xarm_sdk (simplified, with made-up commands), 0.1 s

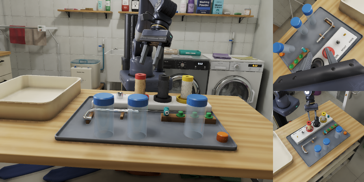R 578 -105 192, 35 -36 -87, -73 -68 -1, 45. Camera 1370 -334 318, -93 22 -28, 22 98 3
arm.set_servo_cartesian([577.6, -105.0, 192.5, -179.0, -30.0, -47.5])
arm.set_gripper_position(346)

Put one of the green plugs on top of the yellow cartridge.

arm.set_servo_cartesian([618.9, -78.2, 168.7, -178.1, -21.6, -50.9])
arm.set_gripper_position(307)
